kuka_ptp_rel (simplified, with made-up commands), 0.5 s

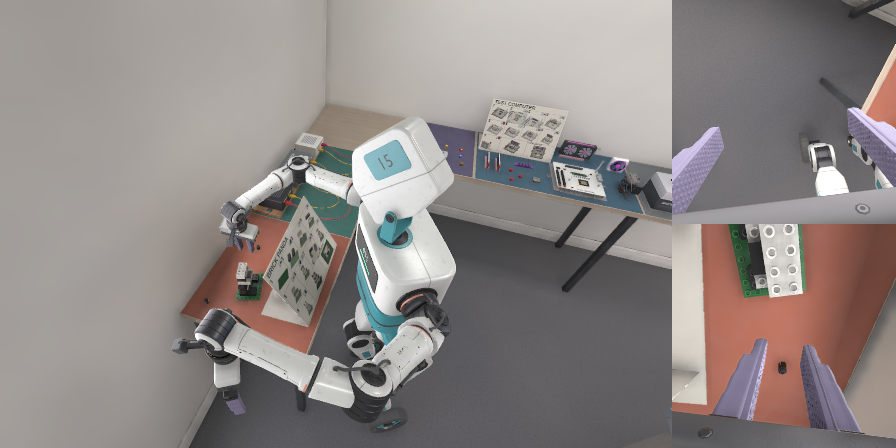R joints 91 45 -93 84 -97 97 -24, 518 -326 950, -4 -20 -98, 89 -45 6, 35. L joints 124 35 -110 71 -64 99 -147, 532 255 1149, 0 0 -100, 0 -100 0, 128. Torso joints 386. Base. Camera 400 601 2029, -17 -67 -73, -98 21 4

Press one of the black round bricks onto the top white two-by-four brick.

R: PTP_REL {A1 -7.20, A2 14.85, A3 1.80, A4 1.58, A5 1.52, A6 -11.32, A7 4.61}
L: PTP_REL {A1 -0.03, A2 -0.02, A3 -0.01, A4 -0.07, A5 0.00, A6 0.00, A7 -0.05}
